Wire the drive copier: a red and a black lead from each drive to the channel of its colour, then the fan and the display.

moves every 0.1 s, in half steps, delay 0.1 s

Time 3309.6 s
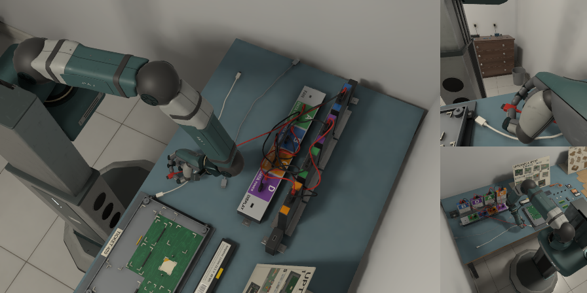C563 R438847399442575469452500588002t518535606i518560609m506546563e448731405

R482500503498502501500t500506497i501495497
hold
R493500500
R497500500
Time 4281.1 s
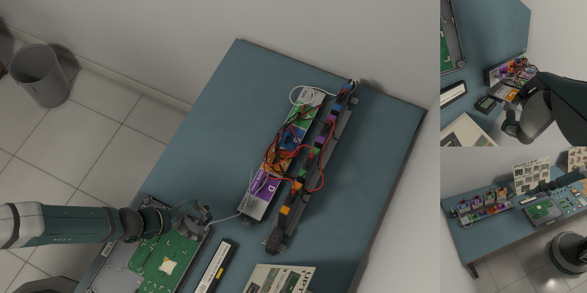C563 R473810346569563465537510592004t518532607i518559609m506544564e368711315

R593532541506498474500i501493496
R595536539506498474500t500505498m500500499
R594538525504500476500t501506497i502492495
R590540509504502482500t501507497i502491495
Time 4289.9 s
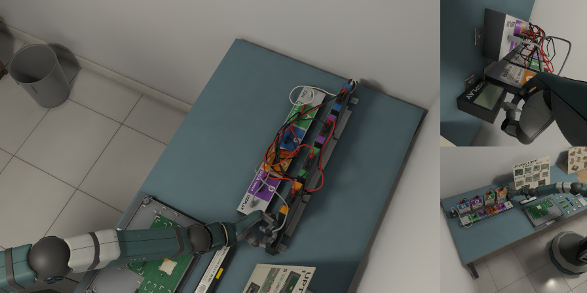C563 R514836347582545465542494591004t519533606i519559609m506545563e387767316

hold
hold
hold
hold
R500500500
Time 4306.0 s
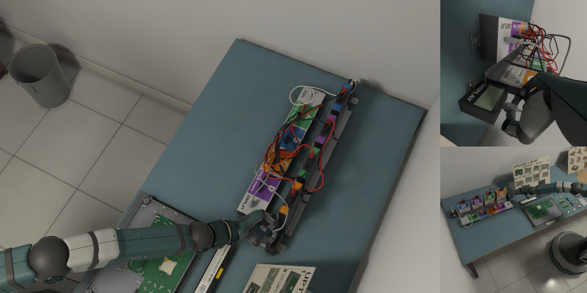C563 R514836347577553464544497590004t518533607i518559609m506545563e387767316

R500502500
R500498500
R500496500
R500492500t501507497i501492496
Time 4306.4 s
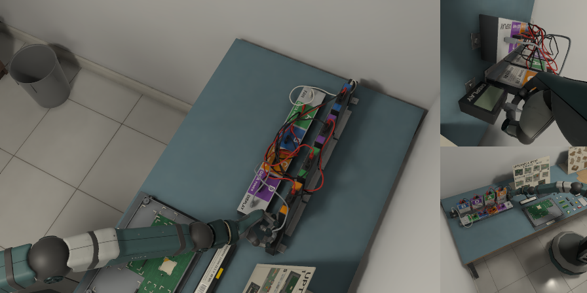C563 R514836347577553464544497590004t518533607i518559609m506545563e387766317

Rt501504498i501494497
Ri501495497
Rm500499501
hold
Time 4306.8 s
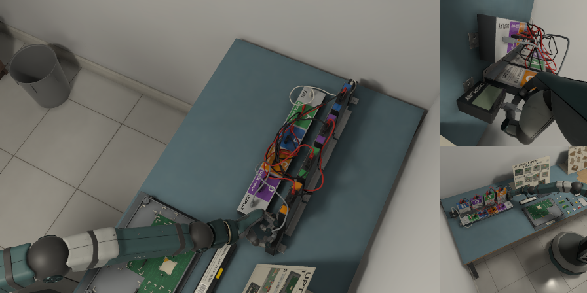C563 R514835347577553464544497590004t519532607i518559609m506545563e387766317

Rm500499502
R500498498
hold
hold
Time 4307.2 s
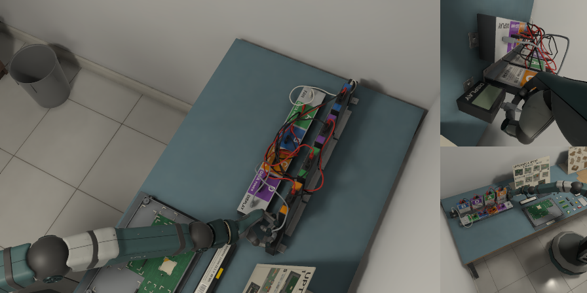C563 R514835347577553464544497590004t519532607i518559609m506544565e387765316

R500500498
R500502498
hold
R500502500
R500502500
R500502500
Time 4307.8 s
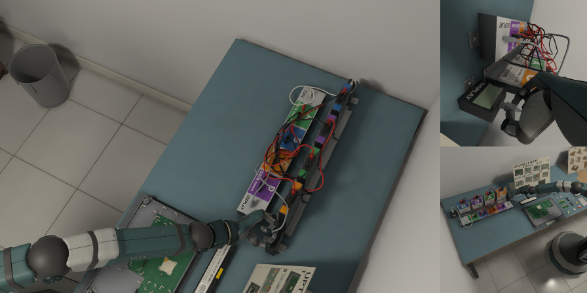C563 R514836347577553464544497590004t519532607i518559609m506544565e387766316

hold
hold
R502498500500500498500
R502496500
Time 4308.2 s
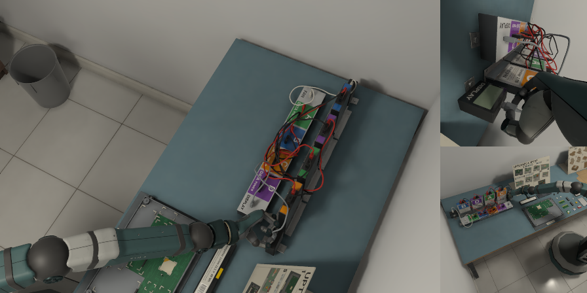C563 R514836347577553464544497590004t519532607i518559608m506544565e387766316

hold
R500498498
R500500498
R500502500
R500504500
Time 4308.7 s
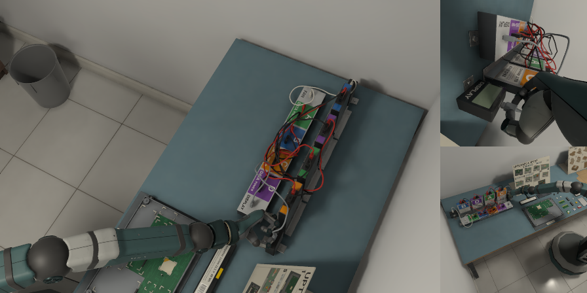C563 R514835346577552464544497590004t519532607i518559608m506544565e387766316

hold
hold
R500500500
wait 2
R500498500
R500496500
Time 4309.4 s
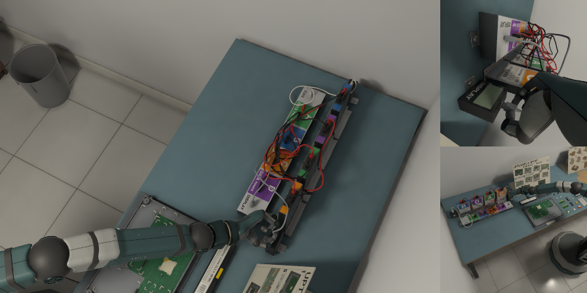C563 R514836346577552464544497590004t519532607i518559608m506544565e387766316

R500496500
hold
R500500500
R500502500
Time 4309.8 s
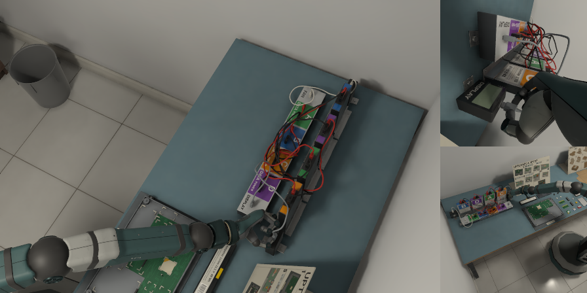C563 R514835347577552464544497590004t519532607i518559608m506544565e387766316

R500504500
hold
hold
Rt499504498i501495498
hold
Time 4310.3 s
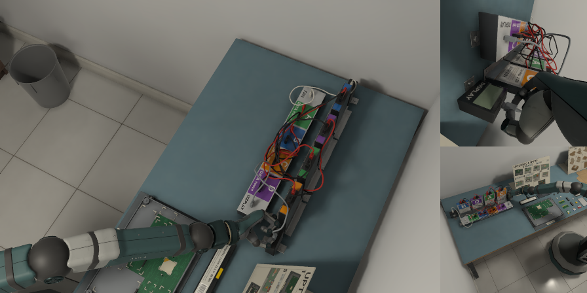C563 R514836347577552464544497590004t519532607i518559608m506544565e387767316

hold
R500502500
hold
R500502500
